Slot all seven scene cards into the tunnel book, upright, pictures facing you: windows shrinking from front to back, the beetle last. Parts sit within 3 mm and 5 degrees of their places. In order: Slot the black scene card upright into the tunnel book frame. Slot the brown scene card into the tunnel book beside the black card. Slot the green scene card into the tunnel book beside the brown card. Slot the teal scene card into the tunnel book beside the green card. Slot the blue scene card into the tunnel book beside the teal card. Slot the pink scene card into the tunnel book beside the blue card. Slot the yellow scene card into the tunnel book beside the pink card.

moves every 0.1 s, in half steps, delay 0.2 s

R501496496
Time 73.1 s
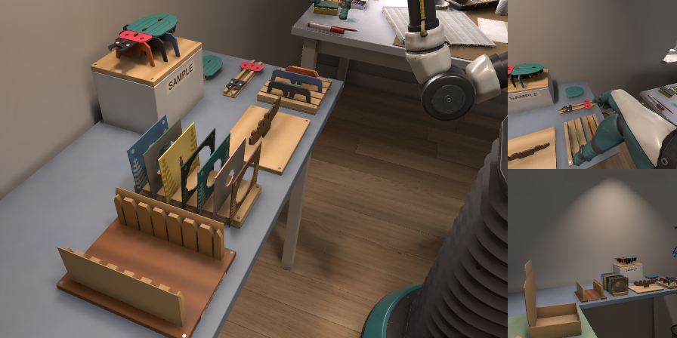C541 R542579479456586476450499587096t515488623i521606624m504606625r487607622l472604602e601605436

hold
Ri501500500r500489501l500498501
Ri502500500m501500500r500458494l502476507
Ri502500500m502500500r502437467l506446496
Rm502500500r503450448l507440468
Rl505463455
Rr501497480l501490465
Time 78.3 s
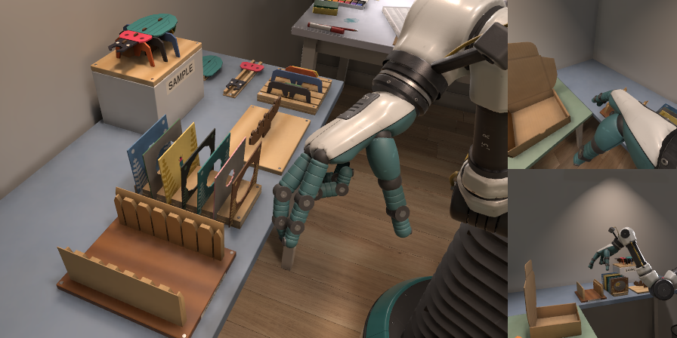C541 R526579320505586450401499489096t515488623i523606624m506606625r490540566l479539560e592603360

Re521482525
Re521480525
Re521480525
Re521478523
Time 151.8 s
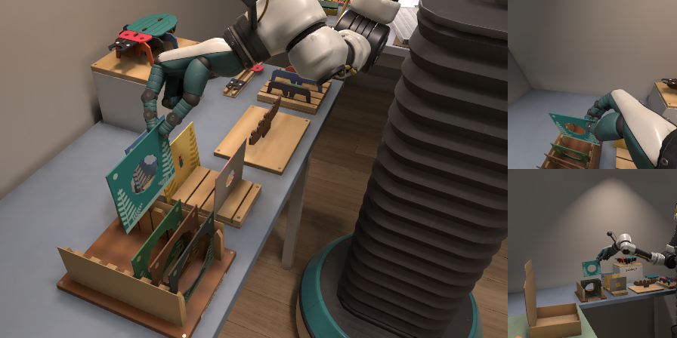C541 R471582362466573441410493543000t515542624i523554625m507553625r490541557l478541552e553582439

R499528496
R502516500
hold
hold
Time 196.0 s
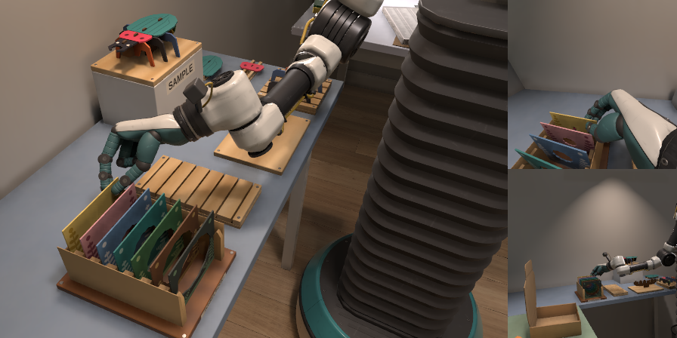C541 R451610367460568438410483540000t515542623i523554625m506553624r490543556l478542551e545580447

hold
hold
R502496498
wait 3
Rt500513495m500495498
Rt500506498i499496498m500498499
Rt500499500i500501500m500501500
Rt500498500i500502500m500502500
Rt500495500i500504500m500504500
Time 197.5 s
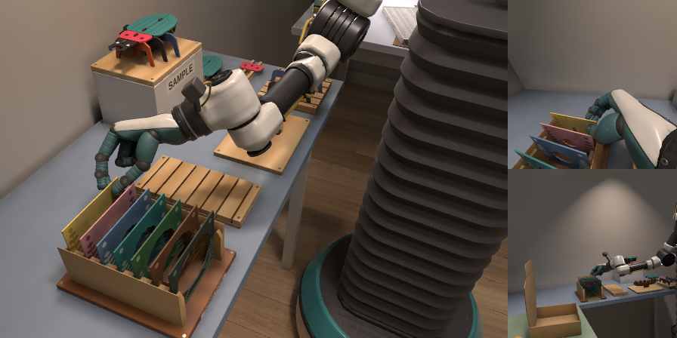C541 R451610367461568438410484540003t514540623i523559625m506557625r490543556l478542551e545580447

R506494499t500495501
R506488499t499494501
R506474499
R504456501t500494501
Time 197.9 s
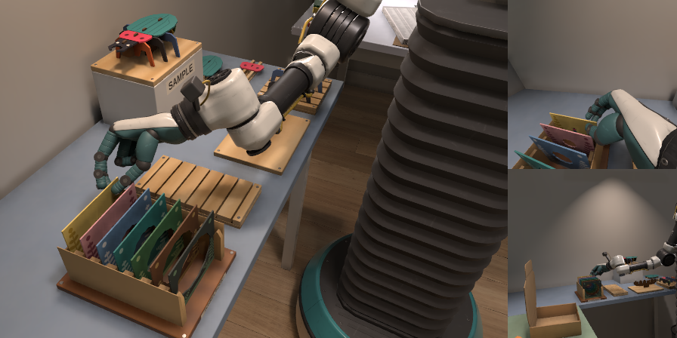C541 R451610367461568438410484540005t515538623i523559625m506558625r490543556l478542551e545580448

R502452502m500501500r500499501l500499501
R500462502502500500500t501500500m500502500r500499502l500500503
R500478502i500501500r500498506l500499504
R500488500r500499504l501498506
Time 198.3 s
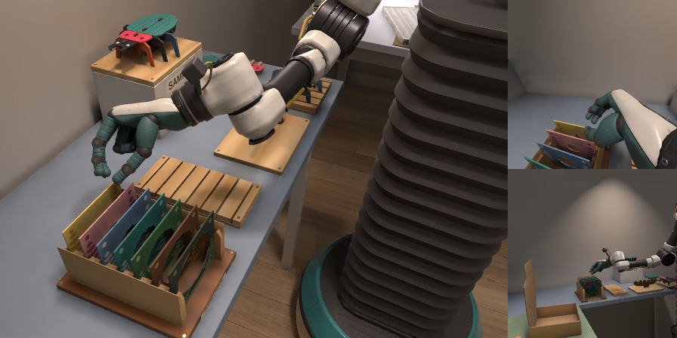C541 R451602367461568438410484540011t514533624i523559625m506558625r490542557l478542552e543580449

Rl501498503
Rm500501501r500500502l500500502
Rt500500501l500500502
Rr500500502
Rr500500502
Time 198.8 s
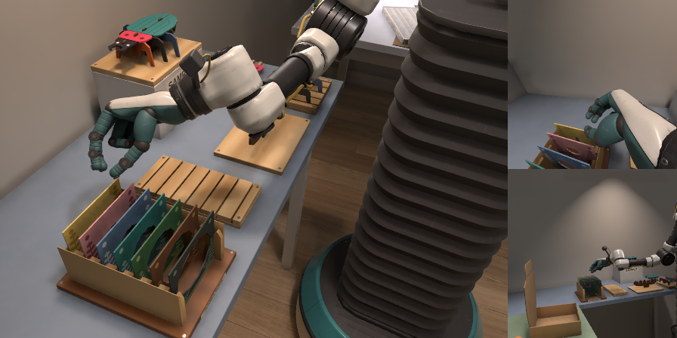C541 R451601367460568439410483540011t515534625i523560625m506560626r490541563l478540559e543580449

R502496502r500500502
Rr500500502l501499501
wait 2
R510492501t500493500i500507501m500506500
R520484501t500481500i500519501m500518500
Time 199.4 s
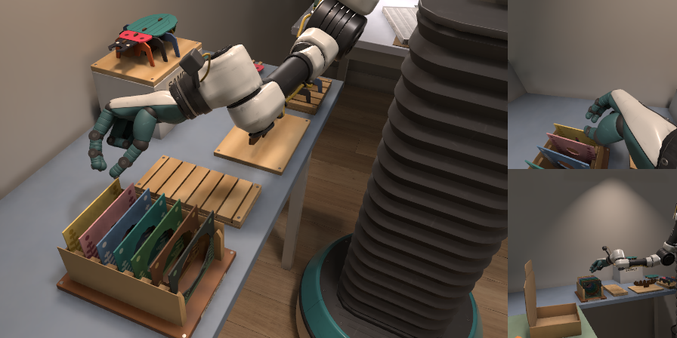C541 R451601367461568439410484540011t515534625i523560625m506560626r490541566l479539560e543580449

R536472501t500481500i500519500m500519500
R549462498
R557456497
R559454497
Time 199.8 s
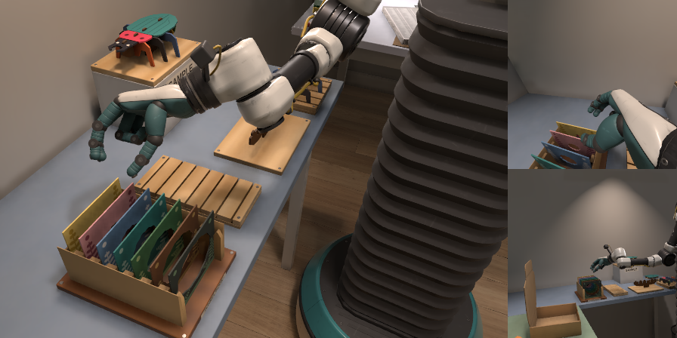C541 R456597368461568439410484540046t515517625i523578626m506578626r490541566l479539560e545580450

R561454498
R559454499
R557458499
R555460499
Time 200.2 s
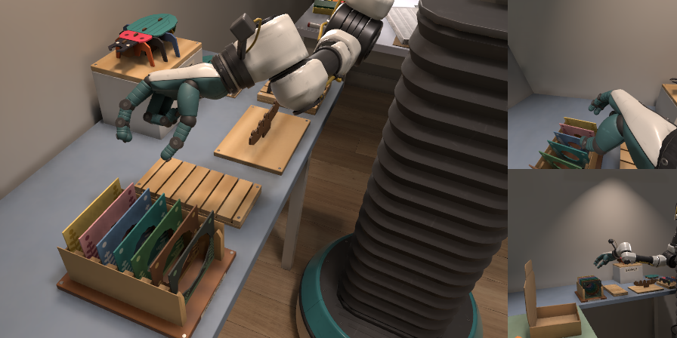C541 R469587367460568439410483540052t515514625i523580625m506581626r490541566l479539560e554584450

R541468497
R526478499
R512490500
hold
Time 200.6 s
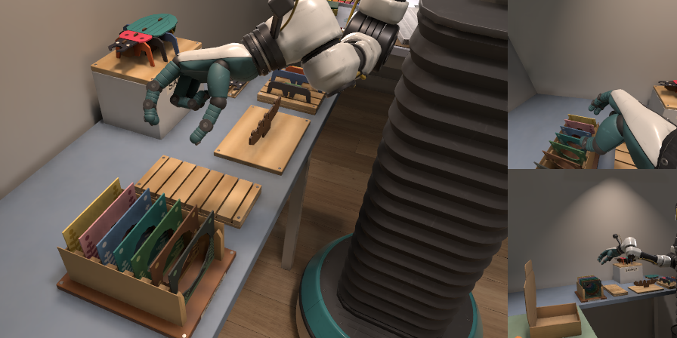C541 R477581367460568439410483540052t515514625i523580625m506581626r490541566l479539560e561585447

hold
hold
R502496498
R502496496
R502496496
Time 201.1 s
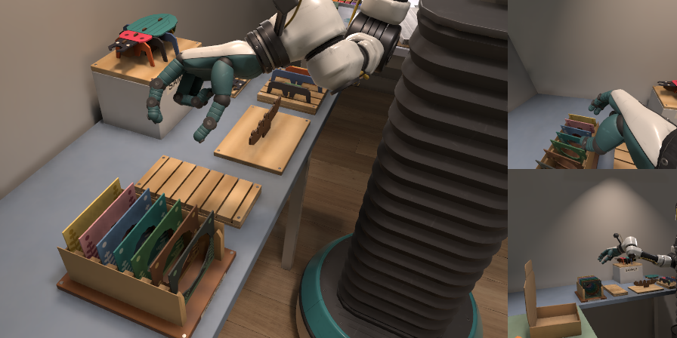C541 R478581367461568439410484540052t515514625i523580625m506581626r490541566l479539560e561585447

hold
hold
hold
hold
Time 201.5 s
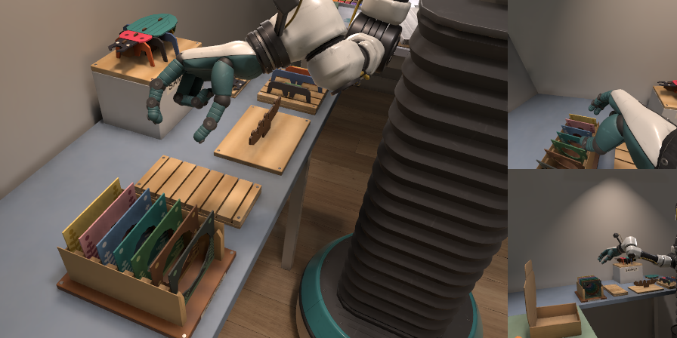C541 R478581367461568439410484540052t515514625i523580625m506581626r490541566l479539560e561585447

hold
hold
hold
hold
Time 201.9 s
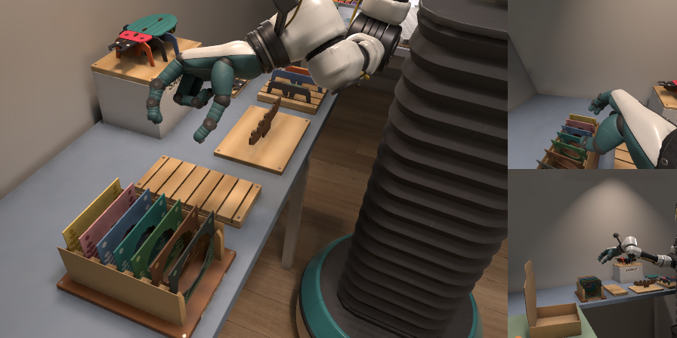C541 R478581367461568439410484540052t515514625i523580625m506581626r490541566l479539560e561585447

hold
hold
hold
hold
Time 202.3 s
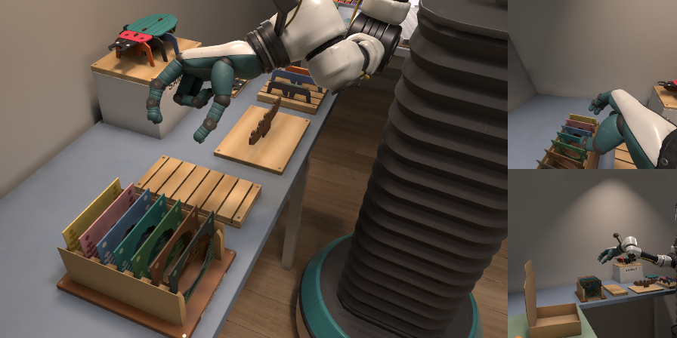C541 R478581367461568439410484540052t515514625i523580625m506581626r490541566l479539560e561585447

done
